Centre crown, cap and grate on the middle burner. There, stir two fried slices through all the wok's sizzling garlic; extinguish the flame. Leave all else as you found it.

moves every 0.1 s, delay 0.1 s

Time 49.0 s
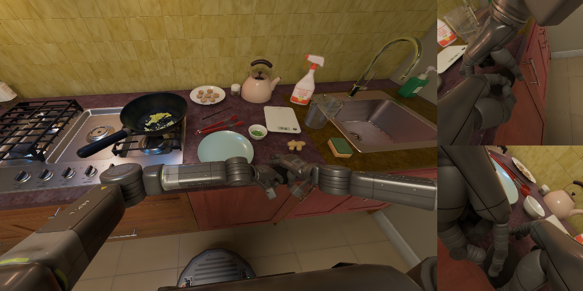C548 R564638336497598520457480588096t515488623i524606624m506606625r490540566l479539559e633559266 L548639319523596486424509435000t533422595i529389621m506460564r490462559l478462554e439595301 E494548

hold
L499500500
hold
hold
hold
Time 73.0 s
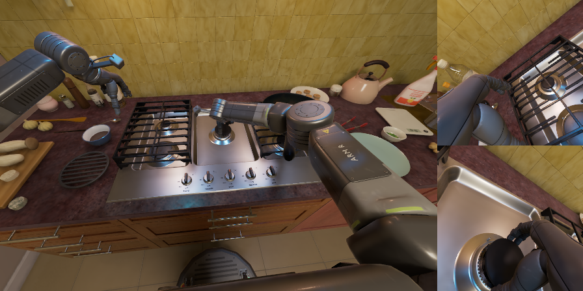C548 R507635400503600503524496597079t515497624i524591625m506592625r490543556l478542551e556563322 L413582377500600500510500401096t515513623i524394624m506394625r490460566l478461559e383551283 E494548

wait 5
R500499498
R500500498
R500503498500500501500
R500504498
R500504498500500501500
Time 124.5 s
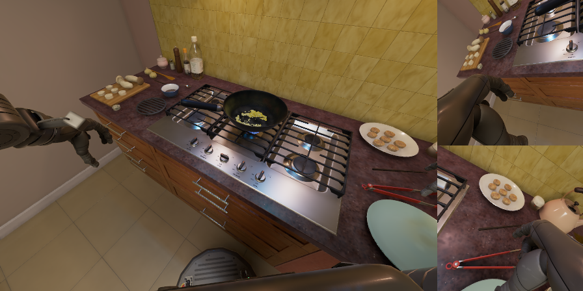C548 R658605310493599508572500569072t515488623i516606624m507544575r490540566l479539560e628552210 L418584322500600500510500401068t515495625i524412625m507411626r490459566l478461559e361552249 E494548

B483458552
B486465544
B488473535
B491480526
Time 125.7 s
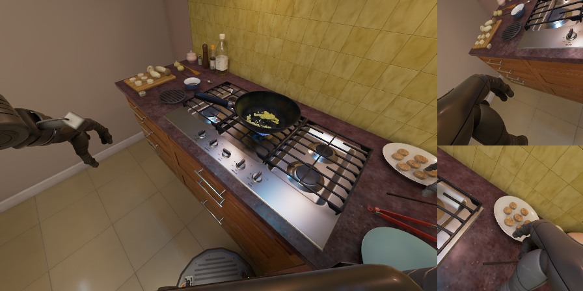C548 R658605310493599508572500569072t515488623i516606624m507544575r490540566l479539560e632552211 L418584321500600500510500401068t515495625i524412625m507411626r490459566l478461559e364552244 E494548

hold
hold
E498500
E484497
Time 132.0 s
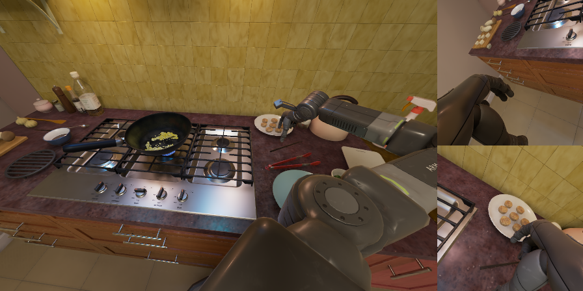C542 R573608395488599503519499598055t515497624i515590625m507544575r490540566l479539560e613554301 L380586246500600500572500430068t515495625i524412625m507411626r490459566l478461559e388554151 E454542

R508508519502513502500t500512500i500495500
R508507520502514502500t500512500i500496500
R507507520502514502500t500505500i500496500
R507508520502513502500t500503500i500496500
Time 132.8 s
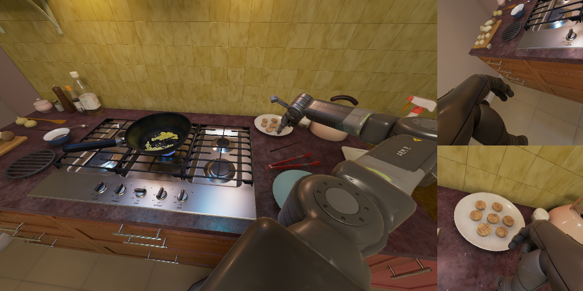C542 R580616412484598513556497583028t515517624i516575625m507544574r490540566l479539559e608555314 L380586246500600500572500430068t515495625i524412625m507411626r490459566l478461559e388554151 E454542

R507508520502513502500t500498500i500504500m500500501r500500501l500500501
R507508520502513502500
R507507520502513502500t500498500i500503500
R507507519501513501500
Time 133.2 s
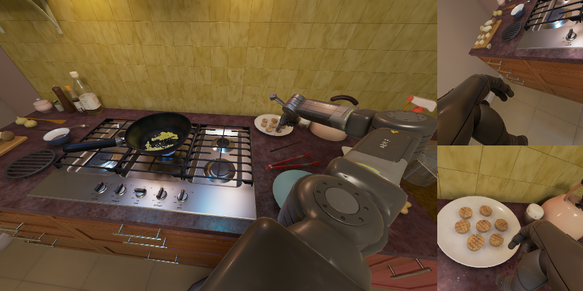C542 R583619420484597518570498572029t515516624i516577625m506544574r490540566l479539560e602555322 L380586246500600500572500430068t515495625i524412625m507411626r490459566l478461559e388554151 E454542

R507508519501514502500
R507508520502514502500
R507507519502513502500
R506506518502512501500
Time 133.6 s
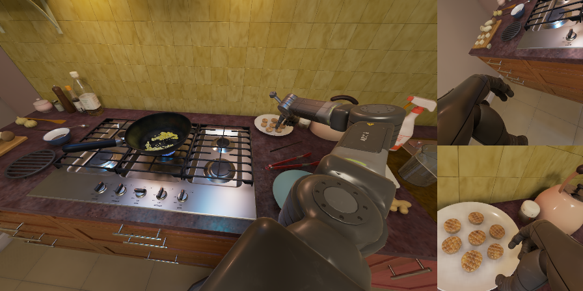C542 R587623429485596523583499556031t515515624i515578625m506544574r490540566l479539560e595556330 L380586246500600500572500430068t515495625i524412625m507411626r490459566l478461559e388554151 E454542

R506506516502512501500
R504505513501509501500
R503503509501507501500
hold
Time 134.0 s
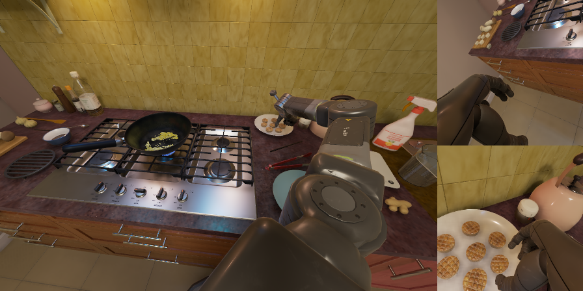C542 R590627437487595528591500541031t515515624i515578625m506544574r490540566l479539560e587557338 L380586246500600500572500430068t515495625i524412625m507411626r490459566l478461559e388554151 E454542

R500499500
hold
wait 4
R500498499
hold
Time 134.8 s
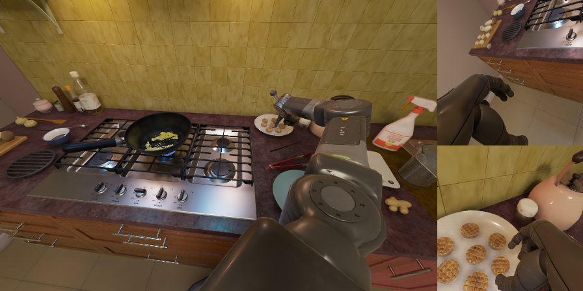C542 R590627437488595528592500539031t515515624i515578625m506544574r490540566l479539560e585557339 L380586246500600500572500430068t515495625i524412625m507411626r490459566l478461559e388554151 E454542

hold
hold
R499502500500499500500
R499505501500498500500
R500509501500497500500
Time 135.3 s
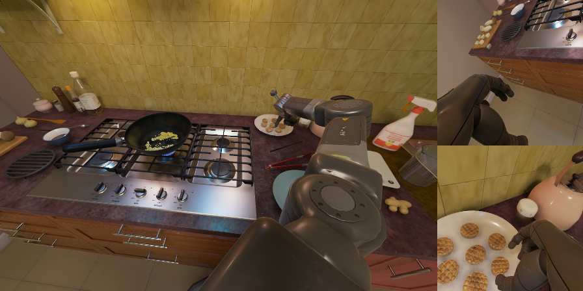C542 R590627437488595528592500540031t515515624i515578625m506544574r490540566l479539560e586557339 L380586246500600500572500430068t515495625i524412625m507411626r490459566l478461559e388554151 E454542

R500511500500497500500
R500511500
R500511500500499500500
R500509500500499500500
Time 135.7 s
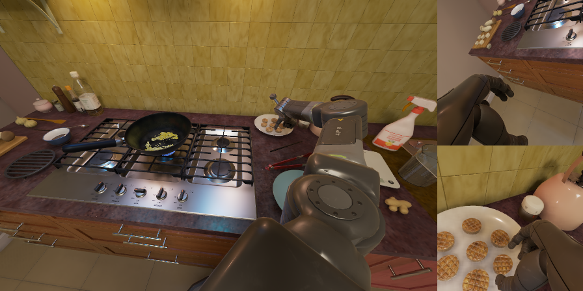C542 R591631438487595528590500543031t515515624i515578625m506544574r490540566l479539560e584558340 L380586246500600500572500430068t515495625i524412625m507411626r490459566l478461559e388554151 E454542

R499507499
R499505499
R499504499
hold
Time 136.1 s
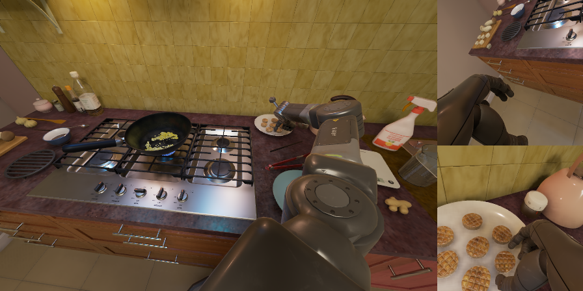C542 R591636438486595528590500544031t515515624i515578625m506544574r490540566l479539560e583559341 L380586246500600500572500430068t515495625i524412625m507411626r490459566l478461559e388554151 E454542

hold
hold
Rt500506500i499495500
hold
Ri500495500
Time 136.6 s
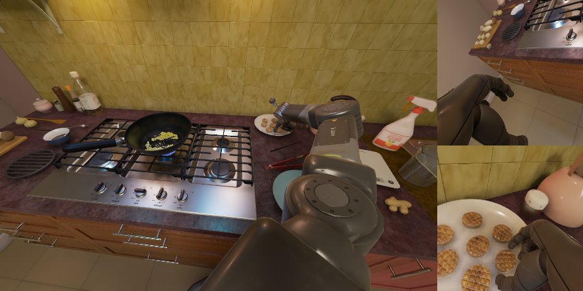C542 R591637438486595528590500544030t515516624i515578625m506544574r490540566l479539560e582560341 L380586246500600500572500430068t515495625i524412625m507411626r490459566l478461559e388554151 E454542

Rt500504500i500495500
Rt500504500i500495500
Ri500495500
Ri500497499m500500499r500500499l500500499
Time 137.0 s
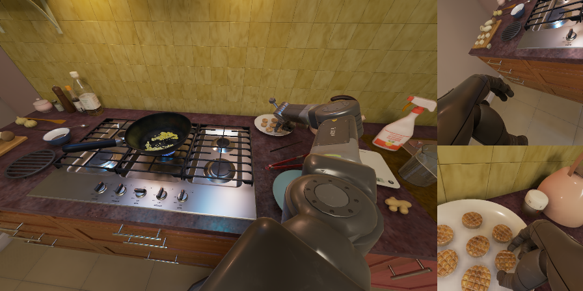C542 R591637438486595528590500544021t515522625i515572626m506544574r490540566l479539560e582560341 L380586246500600500572500430068t515495625i524412625m507411626r490459566l478461559e388554151 E454542

Ri501497499m500500497r500500497l500500498
Rt500505499i500495499l501500497
Rm500500497r500500497
Ri500496500m500500498r500501498l500501498
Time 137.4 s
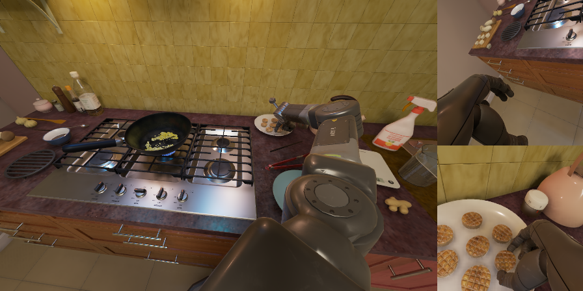C542 R591637438486595528590500544020t515522625i515571625m506544572r490540564l479539558e582560341 L380586246500600500572500430068t515495625i524412625m507411626r490459566l478461559e388554151 E454542

hold
hold
R499496500
R499492500
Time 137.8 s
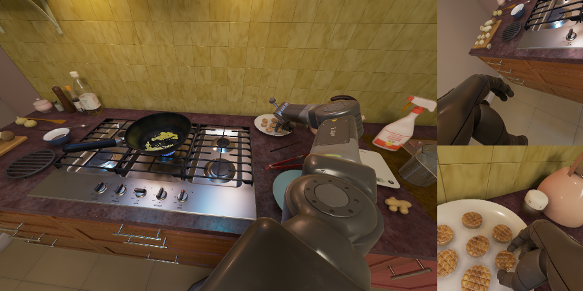C542 R591637438486595528590500544019t515523624i515570626m507544570r490541562l478540556e582560341 L380586246500600500572500430068t515495625i524412625m507411626r490459566l478461559e388554151 E454542

R499488499
R497485498
R493482497
R490481496
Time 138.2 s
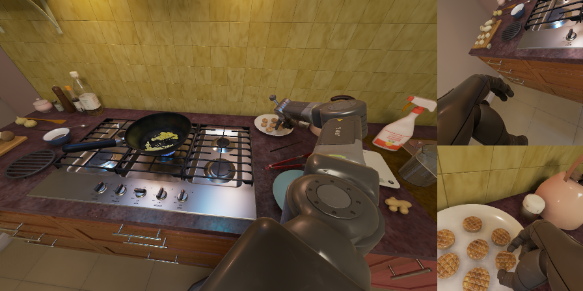C542 R590633437486595528590500544019t515523624i515570626m507544570r490541562l478540556e584558340 L380586246500600500572500430068t515495625i524412625m507411626r490459566l478461559e388554151 E454542

R487481495
R485483494
R486486495
R490490496
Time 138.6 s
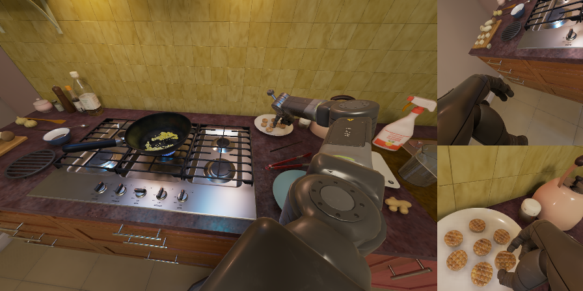C542 R585625435486595528590500544018t515523624i515570626m507544570r490541562l478540556e588557337 L380586246500600500572500430068t515495625i524412625m507411626r490459566l478461559e388554151 E454542

R494494498
hold
hold
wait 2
R493496497500499500500
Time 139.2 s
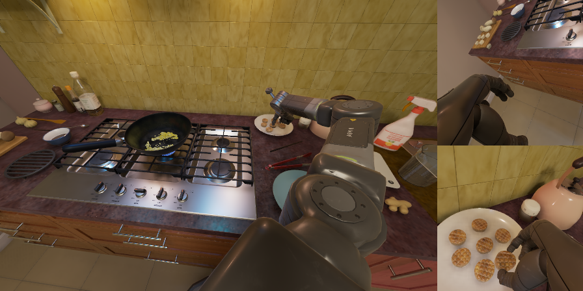C542 R583623435486595528590500544018t515524624i515570626m507544570r490541562l478540556e588556337 L380586246500600500572500430068t515495625i524412625m507411626r490459566l478461559e388554151 E454542

R487494495500498500500
R481491493500497500500
R477489492500497500500
R471487490500496500500
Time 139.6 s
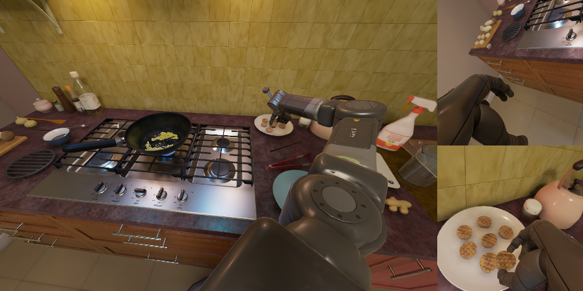C542 R577620433485595527588500547018t515524624i515570626m507544570r490541562l478540556e589556336 L380586246500600500572500430068t515495625i524412625m507411626r490459566l478461559e388554151 E454542

R467485488500495500500
R464483487500495500500
R463483486500495500500
R461483486500494500500
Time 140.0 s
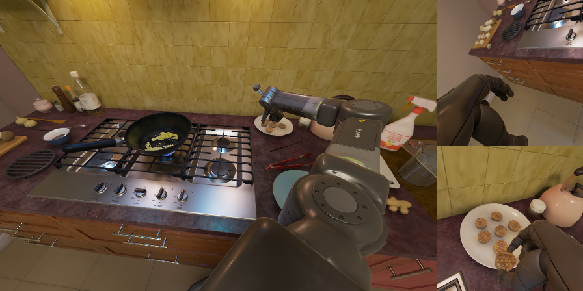C542 R563614428484595526585500552018t515524624i515570626m507544570r490541562l478540556e590556335 L380586246500600500572500430068t515495625i524412625m507411626r490459566l478461559e388554151 E454542

R461484486500494500500
R461484486500494500500
R460485486500494500500i501496499m500500499r500500499
R460486487499494500500
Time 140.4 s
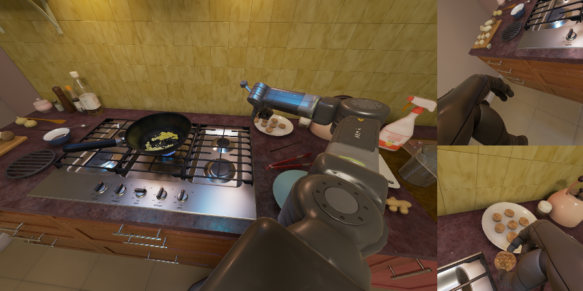C542 R547608422481595525580500560018t515524624i515570626m507544570r490541562l478540556e589555336 L380586246500600500572500430068t515495625i524412625m507411626r490459566l478461559e388554151 E454542

R461488487499495500500
R460490487500495500500
R459492487500495500500
R458493487500494500500
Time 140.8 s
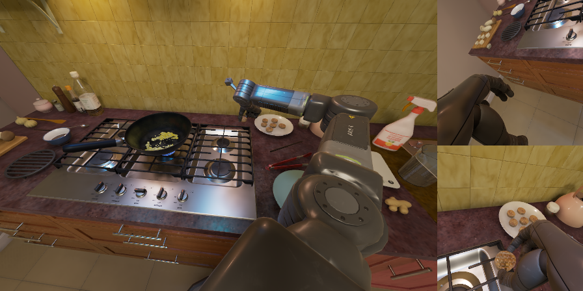C542 R530603416480595524575500566018t515524624i515569625m507544569r490541561l478540556e585555340 L380586246500600500572500430068t515495625i524412625m507411626r490459566l478461559e388554151 E454542

R458494487500494500500
R459494487500494500500
R459494487499495500500
R458495488499495500500
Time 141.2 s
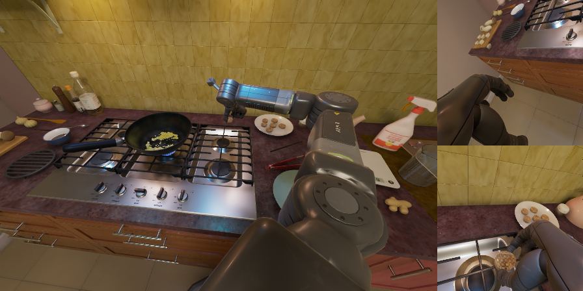C542 R512601411478595522569500572018t515524624i515569625m507544569r490541561l478540556e577555345 L380586246500600500572500430068t515495625i524412625m507411626r490459566l478461559e388554151 E454542

R459495488500494500500
R459494487500494500500
R459494487500494501500
R461495488500495500500
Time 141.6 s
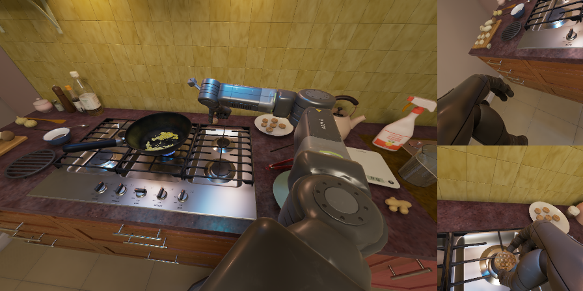C542 R497599406477595519564500577018t515524624i515569625m507544569r490541561l478540556e566555350 L380587246500600500572500430068t515495625i524412625m507411626r490459566l478461559e389554151 E454542

R463495489500495500500e473474507 Le499500500
R468495490500496500500
R474493492501497501500
R480498492500497500500
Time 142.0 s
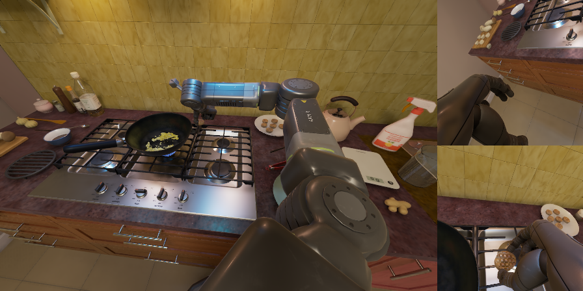C542 R480598401475595518558500581018t515524624i515569625m507544569r490541561l478540556e555549353 L380587246500600500572500430068t515495625i524412625m507411626r490459566l478461559e389555151 E454542

R485497495
R492498497500499500500
hold
hold
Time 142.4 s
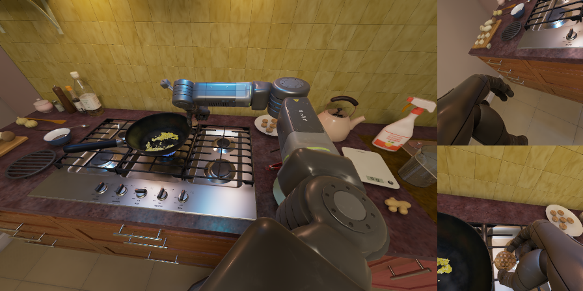C542 R474597399475595517556500583018t515524624i515569625m507544569r490541561l478540556e549549354 L380587246500600500572500430068t515495625i524412625m507411626r490459566l478461559e389555151 E454542

hold
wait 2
R503500500
Rt501504500
hold
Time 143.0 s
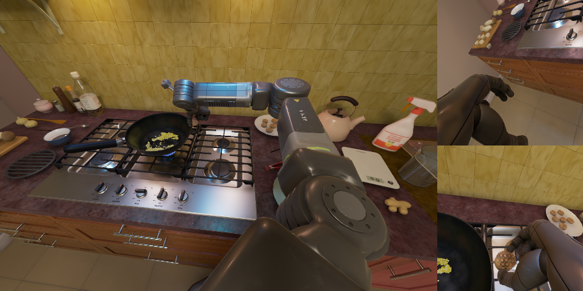C542 R474597399475595517556500583018t515524624i515569625m507544569r490541561l478540556e550549354 L380587246500600500572500430068t515495625i524412625m507411626r490459566l478461559e389555151 E454542

hold
hold
hold
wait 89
R493499499
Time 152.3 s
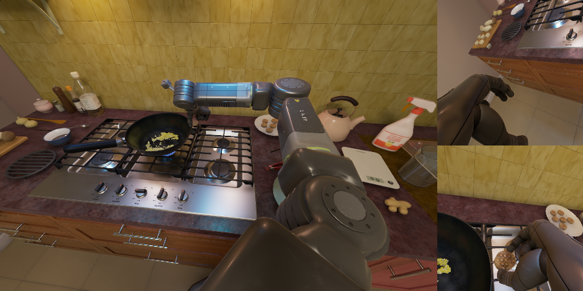C542 R474597399475595517556500583017t516524625i515569625m507544569r490541561l478540556e550549354 L380587246500600500572500430068t515495625i524412625m507411626r490459566l478461559e389555151 E454542

R484500499
R473501499
R466502500e466497502
R460503500
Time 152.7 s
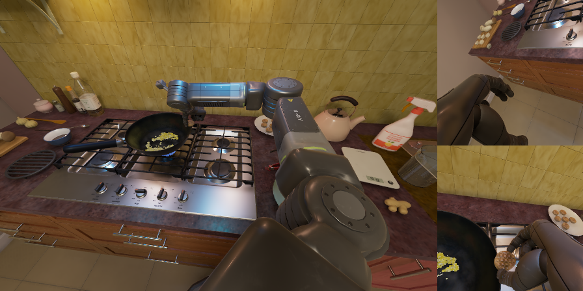C542 R468598399475595517556500583017t516524625i515569625m507544569r490541561l478540556e543550355 L380587246500600500572500430068t515495625i524412625m507411626r490459566l478461559e388555151 E454542

R458505499
R458509498
R460513499
R461517499
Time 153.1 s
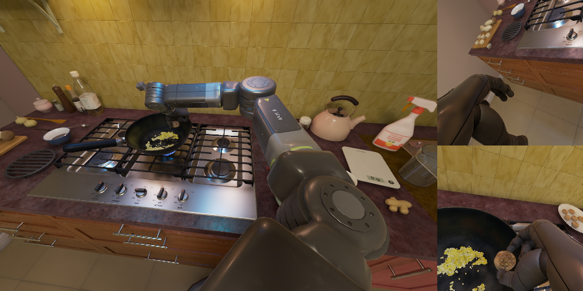C542 R450600399475595517556500583017t516524625i515569625m507544569r490541561l478540556e526549355 L380587246500600500572500430068t515495625i524412625m507411626r490459566l478461559e389554151 E454542

R463520498
R468522498e464511489
R473523498e469511488 Le500498499
R480523499e475513489
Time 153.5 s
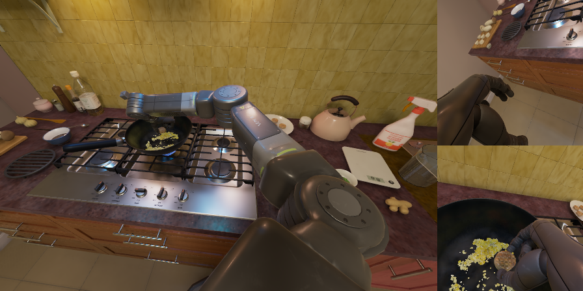C542 R436607399475595517556500583017t516524625i515569625m507544569r490541561l478540556e509554350 L380586246500600500572500430068t515495625i524412625m507411626r490459566l478461559e389555151 E454542

R486522500
R493525501
R496520501
R498517500
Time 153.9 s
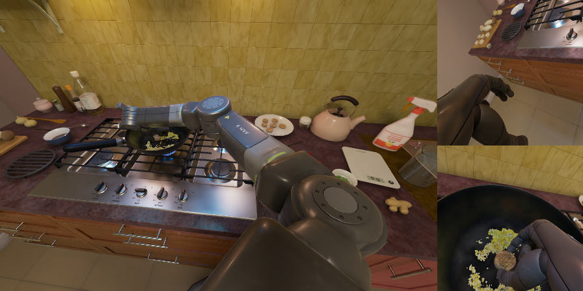C542 R427620399475595517556500583017t516524625i515569625m507544569r490541561l478540556e500560346 L380587246500600500572500430068t515495625i524412625m507411626r490459566l478461559e389554151 E454542

R499514500
R500509500
R501505500
hold
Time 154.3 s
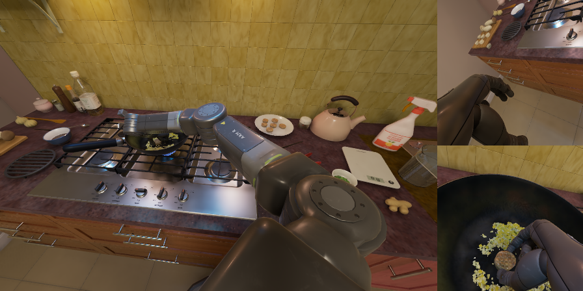C542 R426626399475595517556500583017t516524625i515569625m507544569r490541561l478540556e498564345 L380587246500600500572500430068t515495625i524412625m507411626r490459566l478461559e389554151 E454542

hold
Rt499503499
hold
R502501500
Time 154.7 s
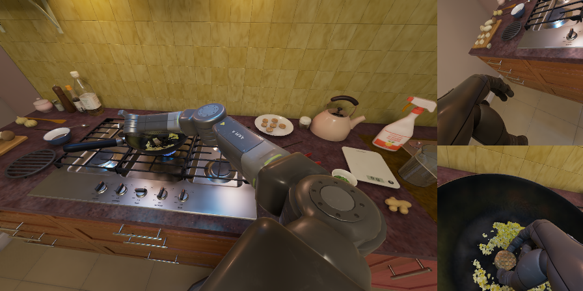C542 R426626399475595517556500583017t516524625i515569625m507544569r490541561l478540556e497564345 L380587246500600500572500430068t515495625i524412625m507411626r490459566l478461559e389554151 E454542

Rt499502500i500498500
Rt500501500i500499500
Rt500499500i500501500
Rt500498500i500502500
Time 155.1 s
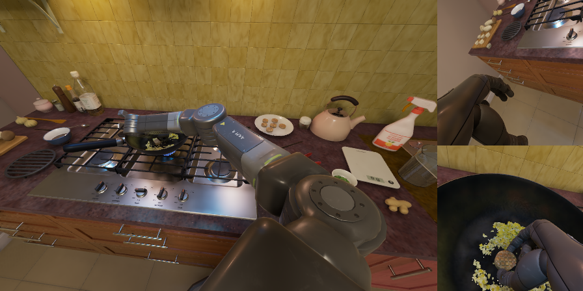C542 R426626399475595517556500583018t516524624i515569625m507544569r490541561l478540556e497564345 L380587246500600500572500430068t515495625i524412625m507411626r490459566l478461559e389554151 E454542

Rt500498500i500503500
Rt500497500i500503500
Rt500491500i500507500m500500502r500500501l500500501
Rt499488500i500508500m500500503r500500502l500500502
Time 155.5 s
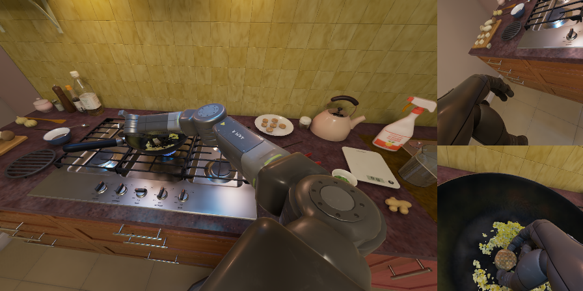C542 R426626399475595517556500583021t516522624i515572625m507544569r490541561l478540556e497564345 L380587246500600500572500430068t515495625i524412625m507411626r490459566l478461559e389554151 E454542

Rt499488500m500500504l501499503
Rt499492500r500500502
Rt499495500m500500502r500500502
hold
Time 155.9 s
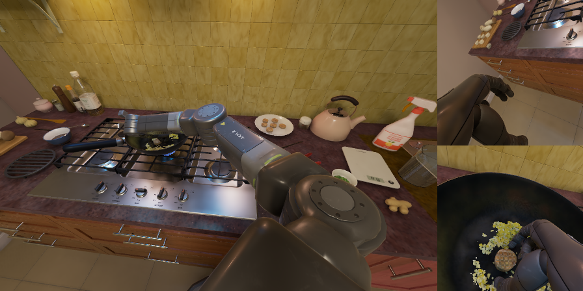C542 R426627399475595517556500583036t516510624i515580625m507544573r490541564l479539559e498564345 L380587246500600500572500430068t515495625i524412625m507411626r490459566l478461559e389554151 E454542

R501497500t499499500r500500502
R501492500t499501500
R502484500t500503500
R505476500t500504500
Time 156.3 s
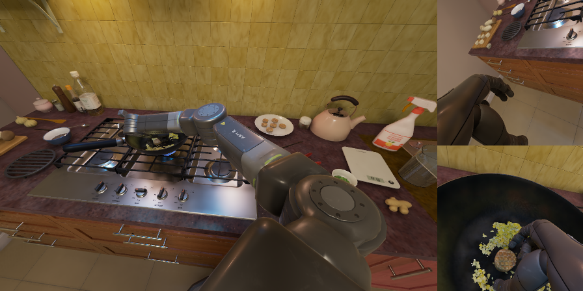C542 R426625399475595517556500583038t515509624i515580625m507544574r490541566l479539559e498564345 L380587246500600500572500430068t515495625i524412625m507411626r490459566l478461559e389554151 E454542

R510469502e513481507
R516463503t500502500e518478510
R523461504e526478511
R530463504t500501500e532481513
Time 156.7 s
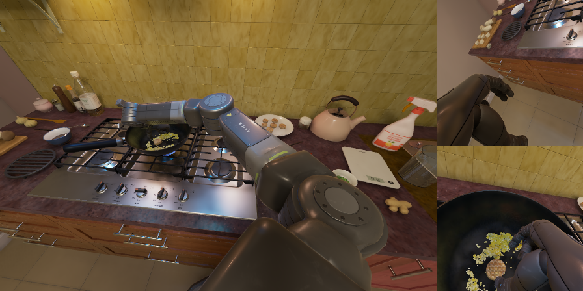C542 R429613400475595518556500583035t515512624i515580625m507544574r490541566l479539559e503557348 L380587246500600500572500430068t515495625i524412625m507411626r490459566l478461559e389554151 E454542

R537467505500501500500e536483512
R543477503499502500500e539488511
R547481503500504500500e542491509
R551490502500504500500e545496507
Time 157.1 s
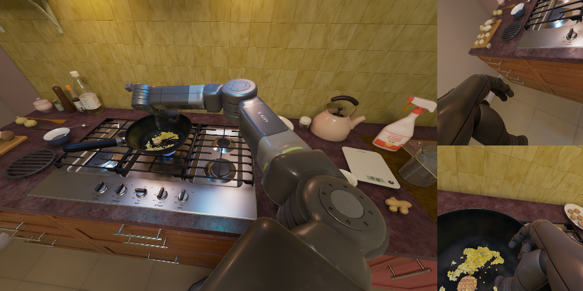C542 R444600401475595518557500582034t515513624i515580625m507544574r490541566l479539559e519549353 L380587246500600500572500430068t515495625i524412625m507411626r490459566l478461559e389554151 E454542

R552495501500505500500e546496504
R554498500499505500500
R554498501499505500500
R553499503500506500500
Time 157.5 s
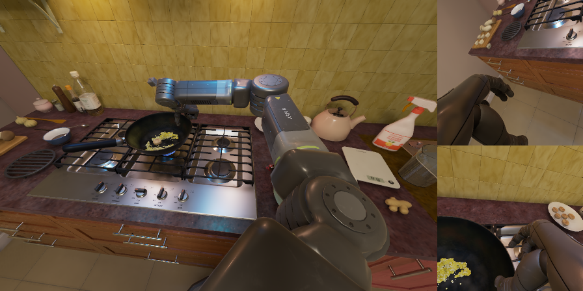C542 R466597402476595520563500578034t515513624i515580625m507544574r490541566l479539559e538548355 L380587246500600500572500430068t515495625i524412625m507411626r490459566l478461559e389554151 E454542

R552500506500507500500
R552502509500508500500
R551504512500509499500
R551504514500510499500
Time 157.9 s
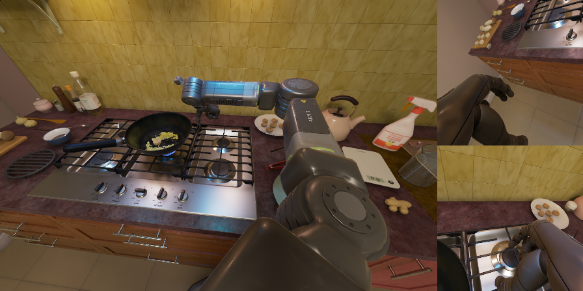C542 R488598405477595522570500571034t515513624i515580625m507544574r490541566l479539559e556550353 L380587246500600500572500430068t515495625i524412625m507411626r490459566l478461559e389554151 E454542

R550505516500511500500e528501490
R550505516500511500500
R550505516500511500500
R549505516500510500500
